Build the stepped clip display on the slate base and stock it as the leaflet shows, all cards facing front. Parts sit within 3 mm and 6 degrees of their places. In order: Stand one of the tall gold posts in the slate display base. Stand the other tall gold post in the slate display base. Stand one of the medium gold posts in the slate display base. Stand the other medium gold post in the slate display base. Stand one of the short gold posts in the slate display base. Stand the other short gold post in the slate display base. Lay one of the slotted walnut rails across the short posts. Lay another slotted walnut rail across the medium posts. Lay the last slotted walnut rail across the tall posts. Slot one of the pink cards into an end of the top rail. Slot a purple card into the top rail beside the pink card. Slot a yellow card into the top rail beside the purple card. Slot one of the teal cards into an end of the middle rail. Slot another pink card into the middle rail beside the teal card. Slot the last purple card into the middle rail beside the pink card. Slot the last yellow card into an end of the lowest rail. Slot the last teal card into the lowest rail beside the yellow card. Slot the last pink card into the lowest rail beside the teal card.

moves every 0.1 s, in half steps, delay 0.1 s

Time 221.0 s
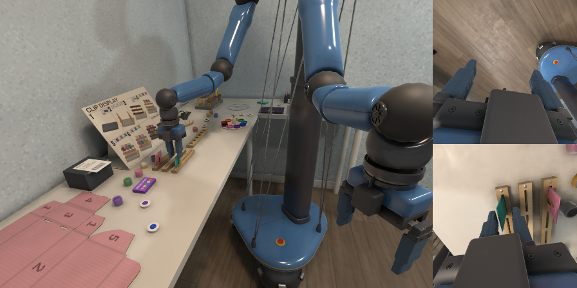C525 R451603449500600500405500531027e502531510 L559583322500600500466500594094e568534401

hold
hold
hold
hold
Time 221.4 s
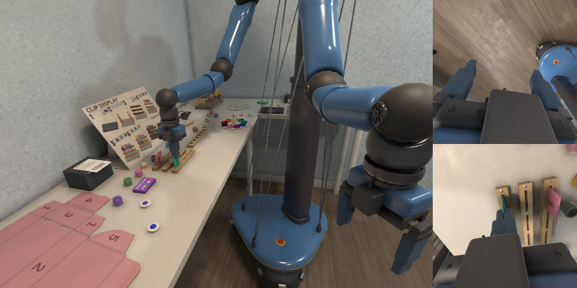C525 R451603449500600500405500531001e502531510 L559583322500600500466500594094e568534401

hold
R501468502
R501436508
R505428535
R511434562500502500500
